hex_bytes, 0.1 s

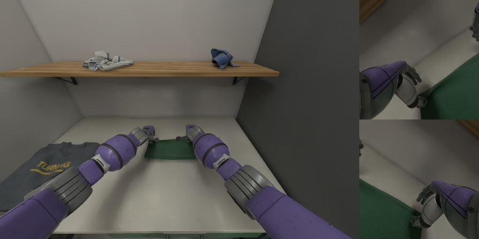R 57 528 573, 0 96 29, -1 -29 96, 43, tips 15 18 124, 21 76 125, 4 76 125, -13 76 121. L -174 528 564, 0 95 30, 1 30 -95, 43, tips 15 -18 124, 21 -76 125, 4 -76 125, -13 -76 122. Base. Head 0 34. Camera 1379, 0 56 83, 100 0 0

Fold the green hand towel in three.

80281978F80080080086A80080080080080080080080080080080080080A7EA784800800800885800800800800800800800800800800800800800800800800800
